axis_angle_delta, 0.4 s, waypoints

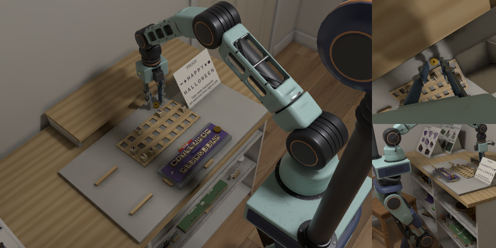R 646 -66 52, 0 0 -100, -27 -96 0, 34. Base. Camera -126 626 1095, 44 -49 -76, -76 -65 -2

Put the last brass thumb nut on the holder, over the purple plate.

position: 0.0 0.0 -1.2; rotation: 0.05 -1.00 0.01 0.2; gripper: 1.3
base: 0.0 0.0 0.0
